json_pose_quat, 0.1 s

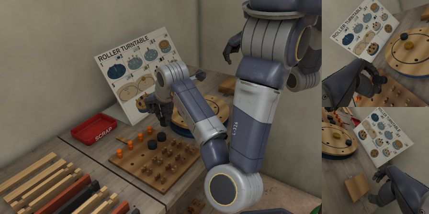R 419 -291 934, 0 0 -100, 84 54 0, 42, tips 15 18 124, 24 75 125, 6 75 125, -10 40 66, -22 39 60. L 406 200 911, 0 0 -100, -92 38 0, 22, tips 15 -29 124, 23 -66 125, 5 -66 125, -10 -42 56, -22 -41 51. Base. Camera -106 714 1413, 61 -59 -53, -74 -67 -9
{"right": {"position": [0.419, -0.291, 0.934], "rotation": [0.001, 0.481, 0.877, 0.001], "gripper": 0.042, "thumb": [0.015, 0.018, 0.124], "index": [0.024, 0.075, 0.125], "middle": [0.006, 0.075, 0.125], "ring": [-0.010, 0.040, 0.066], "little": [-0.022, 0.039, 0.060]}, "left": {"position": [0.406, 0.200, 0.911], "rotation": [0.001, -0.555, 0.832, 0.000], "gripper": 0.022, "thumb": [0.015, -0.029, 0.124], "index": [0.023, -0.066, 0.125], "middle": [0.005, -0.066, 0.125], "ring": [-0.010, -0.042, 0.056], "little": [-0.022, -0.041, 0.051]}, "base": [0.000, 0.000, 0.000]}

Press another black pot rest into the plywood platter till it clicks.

{"right": {"thumb": [0.014, 0.018, 0.124], "little": [-0.021, 0.039, 0.060]}, "left": {"position": [0.394, 0.142, 0.910], "gripper": 0.007, "thumb": [0.019, -0.068, 0.105], "index": [0.020, -0.043, 0.116], "middle": [0.005, -0.044, 0.115], "little": [-0.021, -0.041, 0.051]}}
